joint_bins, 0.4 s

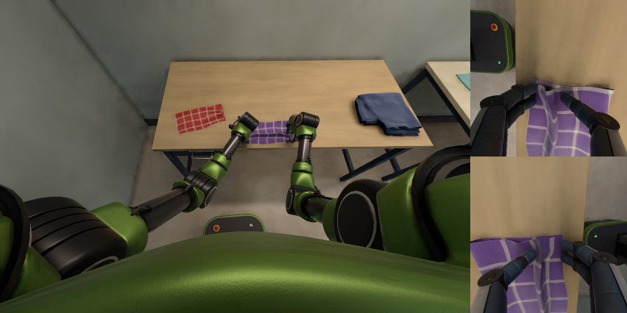R joints 16 10 88 11 -61 163, 577 -349 843, -2 0 -100, -100 2 2, 35, tips 0 -27 145, 12 26 147, -12 25 147. L joints -35 26 65 -23 -59 -140, 591 -97 842, -2 -1 -100, 100 -4 -2, 36, tips 0 27 145, 12 -26 146, -12 -26 147. Torso joints 677. Base. Camera 94 -6 1661, 42 -3 -91, -8 -100 0

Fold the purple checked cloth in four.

127 130 127 126 126 128 94 128 122 128 128 134 128 128 135 128 128 130 126 129 126 127 95 128 134 128 128 122 128 128 122 128 128 128 128 128
